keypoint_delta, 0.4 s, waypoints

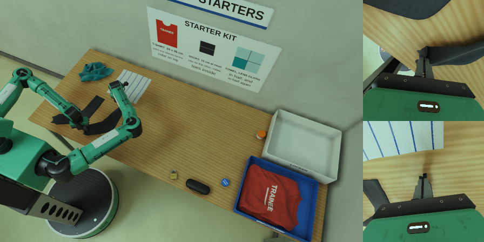R -398 1422 916, -1 100 2, 92 2 -38, 4. L -624 1423 706, 0 100 0, 98 0 21, 3. Base. Camera 2303, 2 88 48, 100 -3 0

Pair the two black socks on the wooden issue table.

R479458502504500497495499500 L479458503493501498502501501 B500500500
